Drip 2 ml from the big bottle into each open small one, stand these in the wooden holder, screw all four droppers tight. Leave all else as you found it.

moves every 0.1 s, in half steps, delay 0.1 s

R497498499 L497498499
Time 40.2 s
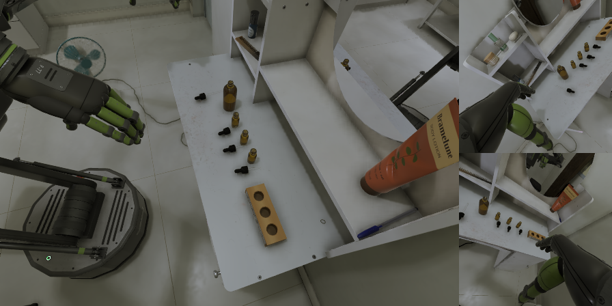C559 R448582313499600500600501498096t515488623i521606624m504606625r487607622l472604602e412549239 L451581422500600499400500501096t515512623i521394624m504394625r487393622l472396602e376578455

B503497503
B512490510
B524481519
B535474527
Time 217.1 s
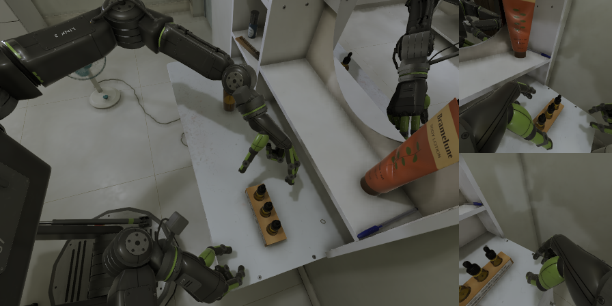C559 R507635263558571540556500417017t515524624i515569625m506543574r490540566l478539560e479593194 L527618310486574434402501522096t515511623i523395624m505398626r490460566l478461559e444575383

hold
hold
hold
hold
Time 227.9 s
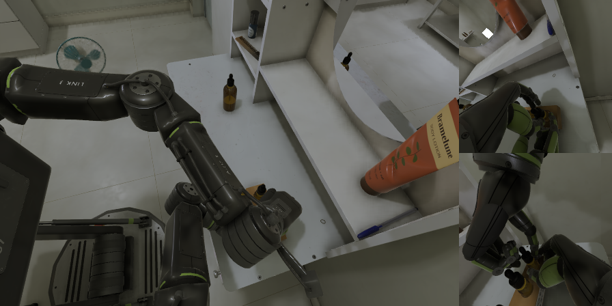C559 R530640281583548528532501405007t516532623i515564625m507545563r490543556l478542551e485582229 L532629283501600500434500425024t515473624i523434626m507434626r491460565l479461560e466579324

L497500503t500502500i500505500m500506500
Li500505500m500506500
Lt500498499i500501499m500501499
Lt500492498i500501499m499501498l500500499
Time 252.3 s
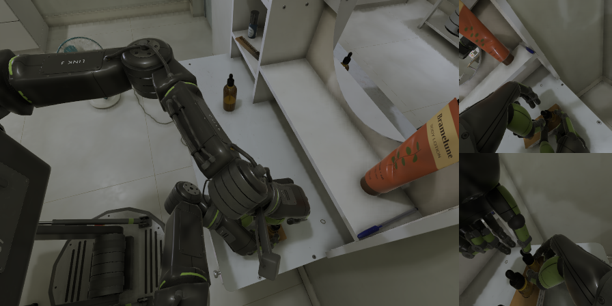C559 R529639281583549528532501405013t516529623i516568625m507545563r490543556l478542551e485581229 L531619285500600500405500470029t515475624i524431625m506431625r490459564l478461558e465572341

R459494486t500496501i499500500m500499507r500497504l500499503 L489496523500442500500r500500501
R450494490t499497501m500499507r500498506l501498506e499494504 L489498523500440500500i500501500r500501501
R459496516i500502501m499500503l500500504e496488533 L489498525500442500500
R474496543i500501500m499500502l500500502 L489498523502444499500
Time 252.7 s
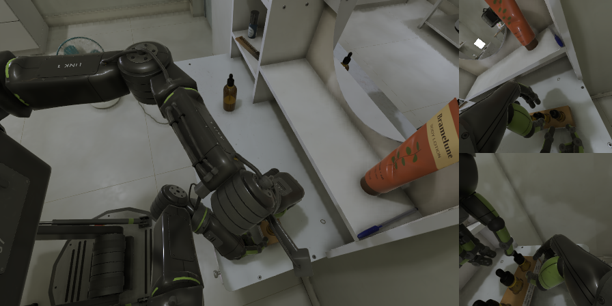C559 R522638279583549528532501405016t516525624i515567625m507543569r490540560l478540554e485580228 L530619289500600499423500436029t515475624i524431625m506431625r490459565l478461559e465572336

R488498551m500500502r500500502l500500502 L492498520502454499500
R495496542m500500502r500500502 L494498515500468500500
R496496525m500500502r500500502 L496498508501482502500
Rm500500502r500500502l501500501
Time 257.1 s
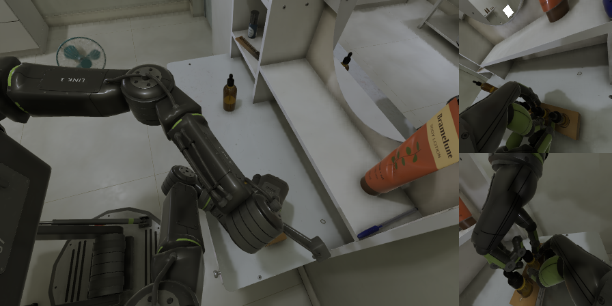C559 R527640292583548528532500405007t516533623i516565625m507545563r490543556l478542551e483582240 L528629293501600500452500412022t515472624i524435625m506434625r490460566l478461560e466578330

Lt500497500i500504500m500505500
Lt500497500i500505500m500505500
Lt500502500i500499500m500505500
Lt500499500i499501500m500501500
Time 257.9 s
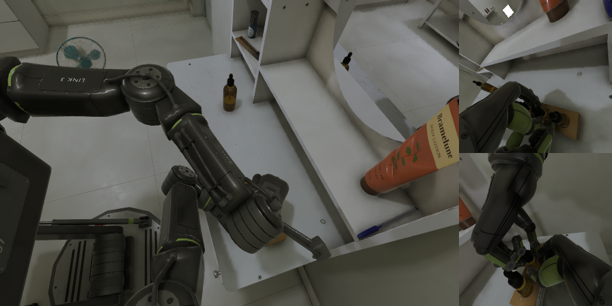C559 R527640292583548528532500405007t516533623i516565625m507545563r490543556l478542551e483582240 L528629293501600500451500413015t515469624i524438626m507440625r490460564l479461558e466578330

L503500503501594502500m500503498r500500497l501499498
L501500504498612501500t500492498i499505498l501499498e484492609
L500500500498616501500t500490497r500500497l500500498
L499500498498614501500t500489497i499505498m499503499l500500498
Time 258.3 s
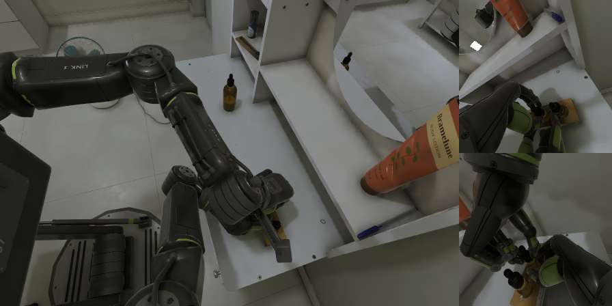C559 R527640292583548528532500405007t516533623i516565625m507545563r490543556l478542551e483581240 L529629294500600500407500464015t516470624i523439625m507441625r490460561l479460555e462577351

L497500499498608501500t500489497r500499497l500500498e474502572
L497498499497598499500i500506498l500499498
L499498498497586499500r500499498e486506532
L501498497497578499500t500492498r500499499
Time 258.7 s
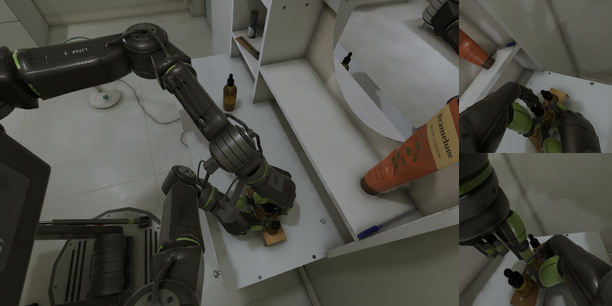C559 R527640292583548528532500405007t516533623i516565625m507545563r490543556l478542551e483582240 L529630294500600501408500539014t515468624i524438625m506441625r490459558l479460552e458578363

Rt503541477 L501498497497552499500t500497499i499502499m500502499
L500498500t500501500i499499500m500499500r500501501l500501501
Lt500502500i499497500m500497500r500501501
Lt500504500i500495500m500495500
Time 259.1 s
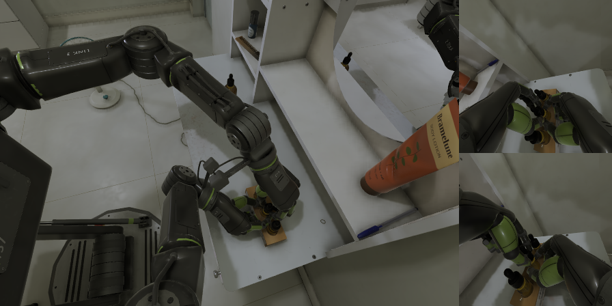C559 R527640292583548528532500405007t516533623i516565625m507545563r490543556l478542551e483582240 L529630294501600500424501565016t515470624i524437625m506440625r490459557l478460552e457580363

L499498498500500500500
Lt500502500i500498500m500496500r500500502l501500502
Lm500497500r500500504
L497498499500498500500r500501503l500500504
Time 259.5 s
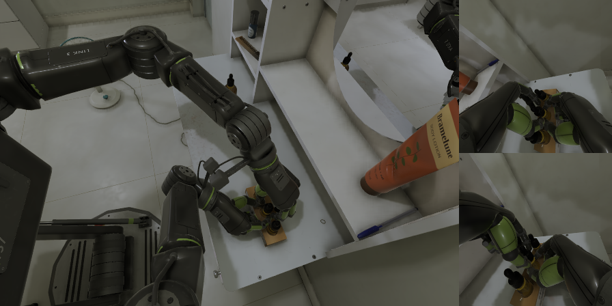C559 R527640292583548528532500405007t516533623i516565625m507545563r490543556l478542551e483582240 L529629294501600499424501565024t515473624i524433625m506435625r490460559l478460553e457580364

L497498499500474500500r500500502
Re499502498 L497498499501442502500m501499500r500500502l500500503e503490495
L497498499503424501500r500500502
Ri509454472 L499498498502414499500r500500502l500500502
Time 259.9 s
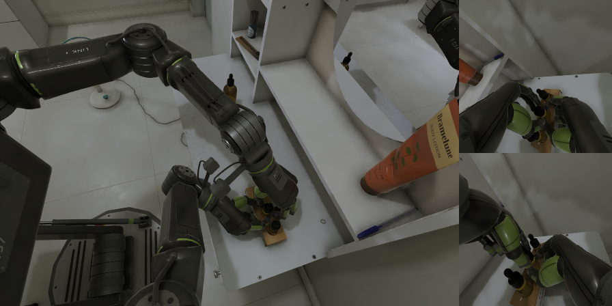C559 R527640292583548528532500405007t516533623i516565625m507545563r490543556l478542551e483582240 L529630294500600499412500548025t515474624i523433625m506433625r490460562l478461557e458579363

L499500498502404499500r500500502
L499498498502396499500e527492430
L500496500502388499500r500500502l501500501
L499496498502384499500e525500394
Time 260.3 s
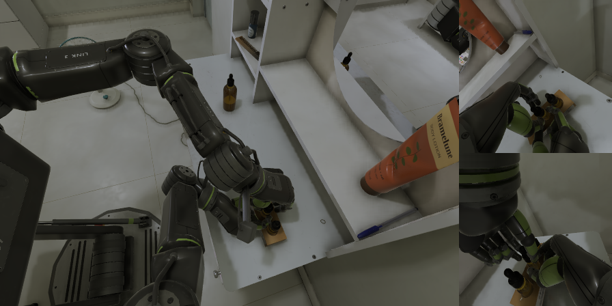C559 R527640292583548528532500405007t516533623i516565625m507545563r490543556l478542551e483582240 L529630294500600499402499479026t515474624i523433625m507432625r490460565l478461559e462577353

L497498497503382501500
L495498497503408501500t500496500i500504500m500504500
L495498497503456501500t500501500
Li500504500m500504500
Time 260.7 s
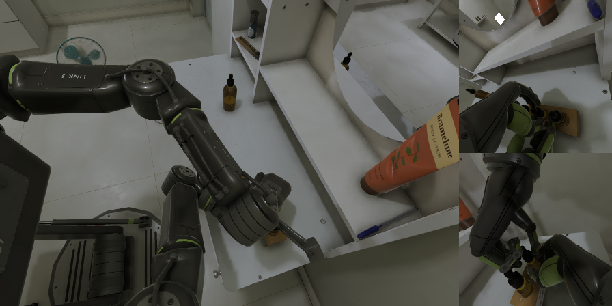C559 R527640292583548529532500405007t516533623i516565625m507545563r490543556l478542551e483582240 L528629293500600499450500413022t515472624i523435625m507435625r490460566l479461560e466578330

Lt500502500i500504500m500504500
L498498501500500500500i500504500m500504500
Li500504500m500504500
Li500505500m500504500
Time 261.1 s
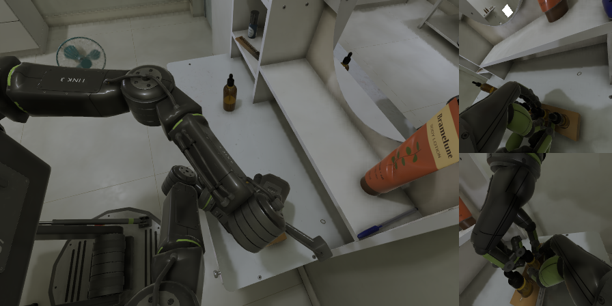C559 R527640292583548528532500405007t516533623i516565625m507545563r490543556l478542551e483582240 L528629294500600500452500412019t515474624i524439625m507440625r490460566l479461560e466578329

Li500499500m500505500
Lt500497500i500501500m499500500
L497500499t501493499i499503499m499502499r500499498l500500498
Lt501492498i499505498m500502498r500500497
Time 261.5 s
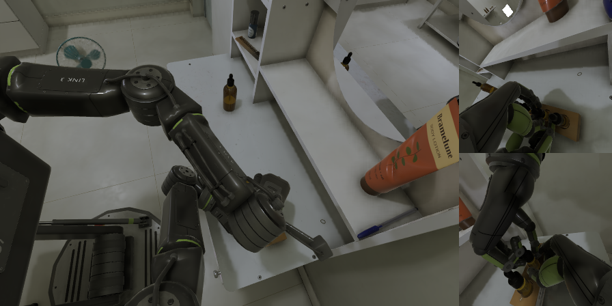C559 R527640292583548528532500405007t516533623i516565625m507545563r490543556l478542551e483582240 L528629294500600500452500412017t515473624i524440626m506441626r490460566l479461560e466578329

Lm500503498l500500497
L500498500500526500500t500492498i499506498m500505498r500500497e499492528
L500498500500574500500r500500497l501500498
L498500501500606500500r500500497l501499498
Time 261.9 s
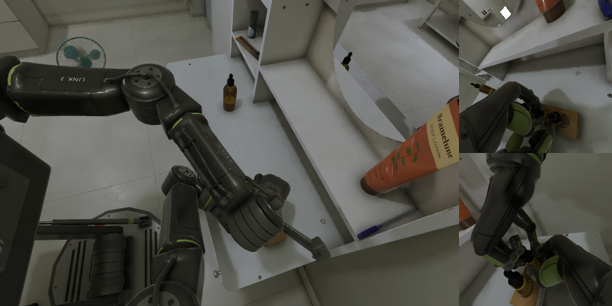C559 R527640292583548528532500405007t516533623i516565625m507545563r490543556l478542551e483582240 L529630293500600500438500421015t515472624i523441625m506442625r491460562l479461557e465577337

L498500501498616501500t500491499r500500497l500500498e478496611
L498500501498614501500t500490498l500500498
L497500499498610501500t500489497i499507498m500505498r499499497l500500498e473502583
Rt503540478 L499500498498604501500l500499498e476498561
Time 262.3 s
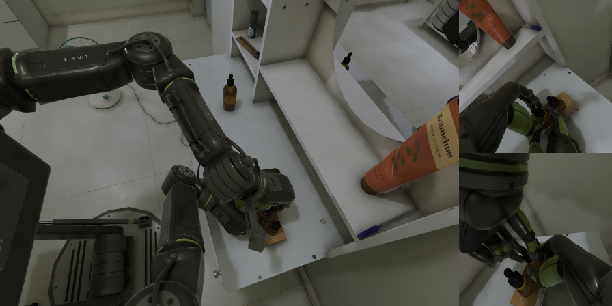C559 R527640292583548528532500405007t516533623i516565625m507545563r490543556l478542551e483582240 L529630294500600500400500495014t516471624i524441625m506442625r491460559l479460554e460577358

L500500500497590499500l500499498
L500500500497580499500
L500500500498566501500t499493499i499505499m500504499
L500500500498536501500t500499500i500501500m500501500l500500501
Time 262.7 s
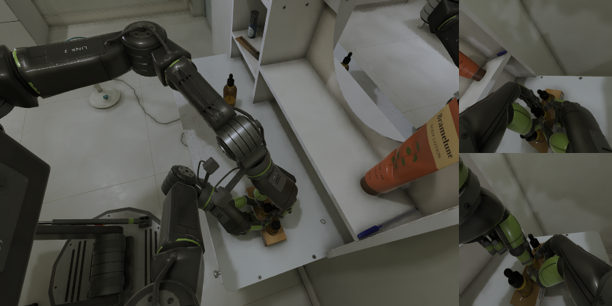C559 R527640292583548528532500405007t516533623i516565625m507545563r490543556l478542551e483582240 L529630293500600500418500557014t516471624i524441626m507442625r490459557l478459552e458579363

L498500501500512500500t500502500i500499500m500499500
L498500501500502500500t500504500i500497500m500497500
Lt500505499i500493499m500492499r500500501
Lt499502500i499492499m500491499r500502503l500500502
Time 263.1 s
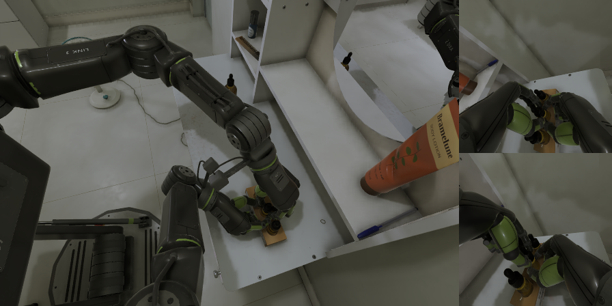C559 R527640292583548528532500405007t516533623i516565625m507545563r490543556l478542551e483582240 L529630294500600500424501565020t516474624i524437626m507439625r490459557l478459553e457580363

Lt499499500i500495499m500494500r500501506l501503503
Li500499500l501502503
L499498498500490500500l501501503
L499498498500460500500m499501500r500500502
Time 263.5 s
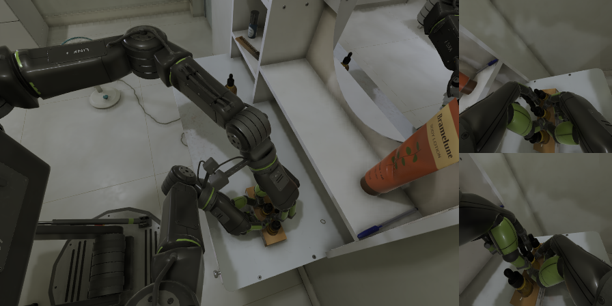C559 R527640292583548528532500405007t516533623i516565625m507545563r490543556l478542551e483582240 L529630294500600499424500564027t515474624i524432625m507432625r490461563l479461556e457580363

L498498501502434499500r500500502l500500502
L497496499502422499500l500500502
L499498498500410500500r500499501
L499498498500400500500r500499501
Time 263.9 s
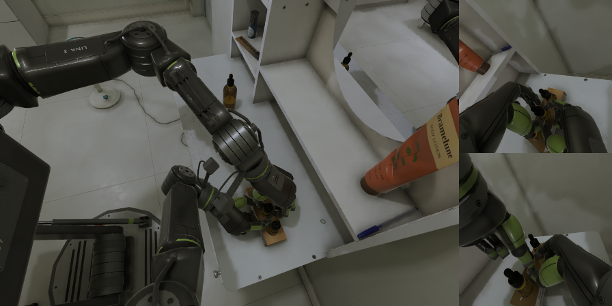C559 R527640292583548528532500405007t516533623i516565625m507545563r490543556l478542551e483582240 L529630294500600500402500520026t515474624i524432625m506433625r490460565l478461559e459576359

L499498498502392499500
Re500504500 L499496498503384501500e529496399
L497498497503382501500
L497498497503388501500t500496500i500504500m500504500
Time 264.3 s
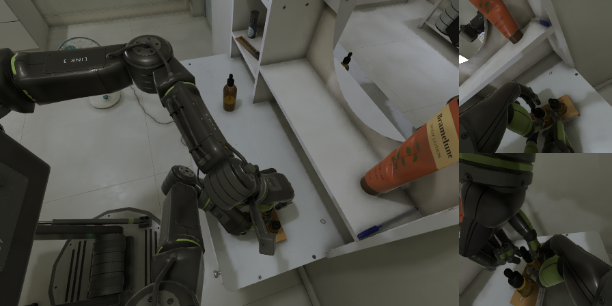C559 R527640292583548528532500405007t516533623i516565625m507545563r490543556l478542551e483582240 L529630294500600499413499451026t515474624i524432625m506433625r490460566l478461559e464576346

L495498497503426501500
L496500499501472502500t500501500i500505500m500504500
Li500505500m500504500
L498498501500500500500i500505500m500504500
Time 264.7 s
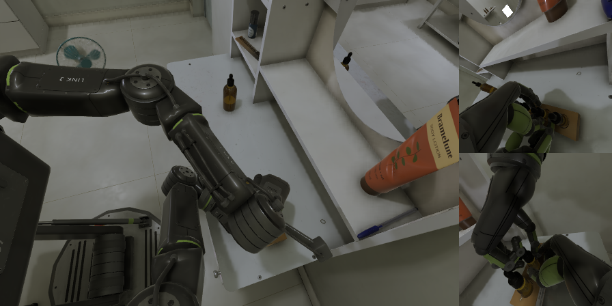C559 R527640292583548529533500405007t516533623i516565625m507545563r490543556l478542551e483582240 L528630293500600500452500412021t515472624i524436625m506437625r490460566l478461559e466578329

L497498499i500505500m500504500
Li500505500m500504500
Li500500499m500504500
Li499499499m501502500
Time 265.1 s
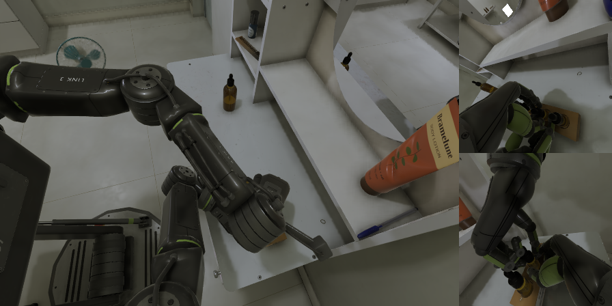C559 R527640292583548528532500405007t516533623i516565625m507545563r490543556l478542551e483582240 L528630294500600500452500412018t514474624i524441626m506442625r490460566l478461559e466578329

Lt501495499i499504499m500501499
Lt501491499i499507499m500503498r500500497l501499498
Lt501495499i499505499m500502498
L497498499500506500500t501495499i499505499r500500497l501500497
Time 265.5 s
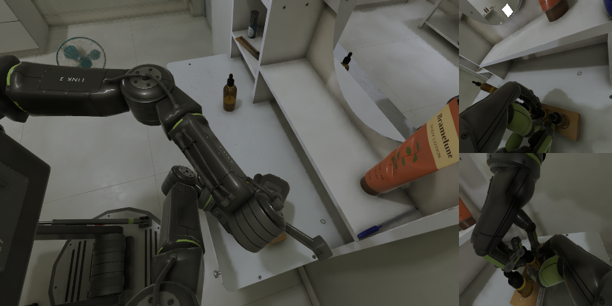C559 R527640292583548528532500405007t516533623i516565625m507545563r490543556l478542551e483582240 L528630294500600500452500412016t515473624i524441626m506442625r490460565l479461559e466578329

L500500500500544500500t501494499i499506498m500503499r500500497l500500498e499490547
L500500500500590500500r500500497l500500498
L498500501498612501500t500494499r500500497l500500498
Re500504500 L498500501498616501500t500492498r500500497l501499498e475496606
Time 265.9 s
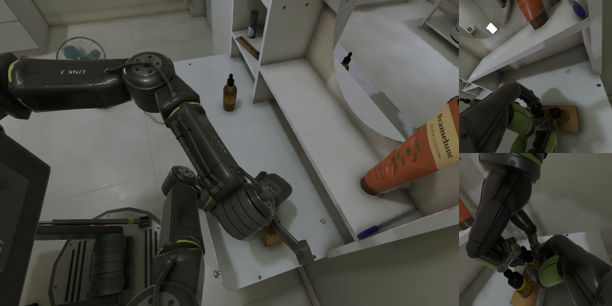C559 R527640292583548528532500405007t516533623i516565625m507545563r490543556l478542551e483582240 L529630294500600500425500434015t515473624i524442626m506443625r490460561l479460555e465576339

L497500499498612501500t500491498i499506498l501499498
Rt502540479i509454471e500502500 L497500499498606501500t500490498i498507498m500503499r500499498l500499498e474500572
L500500500497596499500i498508497r500499498
L500500500497584499500i498509497m500504498l500499498
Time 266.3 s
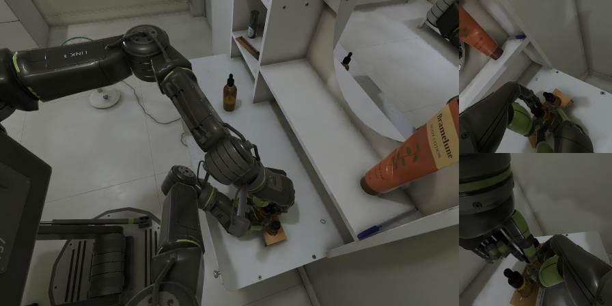C559 R527640292583548528532500405007t516533623i516565625m507545563r490543556l478542551e483582240 L529630293499600500401499512015t516472624i524441626m506442625r490460558l479459553e460576359

L500500500498578501500r500499499l500499499e491518518
L500500500500558500500t500495499i499504499m500502499
L500500500499528498500t500499500i500499500m500500501r500500501l500501501
Lt500502500i500498500m500497500l500501501
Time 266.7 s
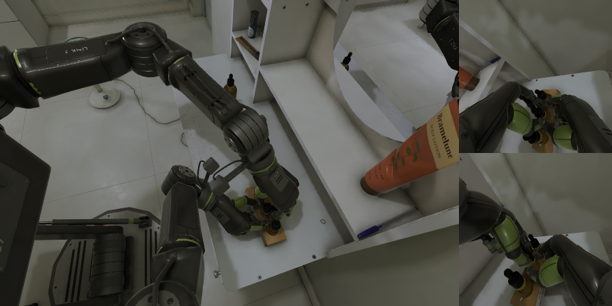C559 R527640292583548528532500405007t516533623i516565624m507545563r490543556l478542551e483582240 L529630293501600500424501565015t516472624i524441626m507442625r490458557l478458551e458579363

Lt500504500i500496500m500495500
Lt500506500i500492500m500490500r500500502l500500502
Lt500502500i499492499r500501504l501502503
Lt500498500i499496499m500496500r500501504l501503503
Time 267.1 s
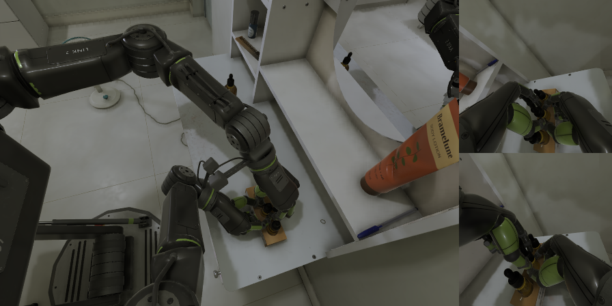C559 R527640292583548528532500405007t516533623i516565624m507545563r490543556l478542551e483582240 L529630294501600500424501565027t516477624i524434626m507434625r490459559l478459553e457579364

Lr500500504l501502503
L499498498501482502500t499498500i500501500r499499503
L498498501501452502500r500500502l500500502
L497498499500432500500r500500502
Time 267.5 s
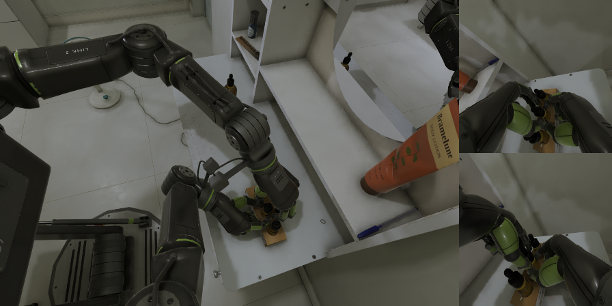C559 R527640292583548528532500405007t516533623i516565624m507545563r490543556l478542551e483582240 L529630294500600500418500557027t515474624i523432625m507432625r490459564l479462557e458578363

L499498498500420500500l500500501
L499498498502408499500l500499501
L499496498502400499500r500500501
L499496498502392499500l500499501
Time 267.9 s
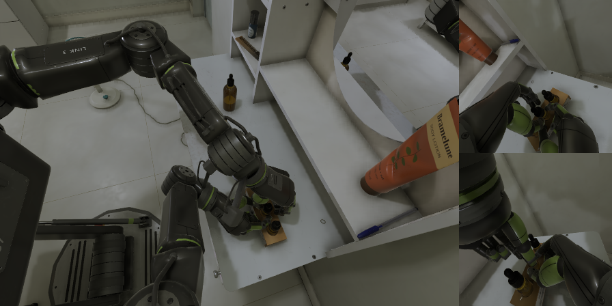C559 R527640292583548528532500405007t516533623i516565624m507545563r490543556l478542551e483582240 L529630294500600500400500497027t515474624i523432625m507432625r490459565l479461558e461575355

L499498498502384499500
L497498499502382499500e522508385
L495498497503394501500
L495498497501436502500
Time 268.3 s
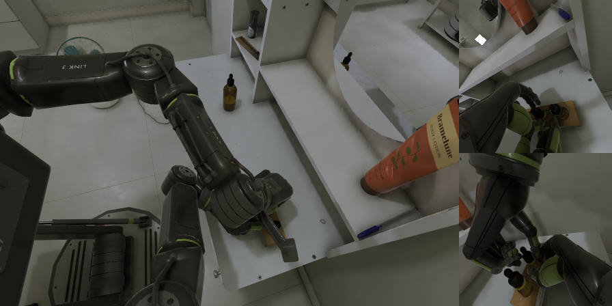C559 R527640292583548529532500405007t516533623i516565624m507545563r490543556l478542551e483581240 L529630294501600499429500430027t515474624i523432625m507432625r490459566l478461559e465576338

L496500499501478502500
hold
hold
hold
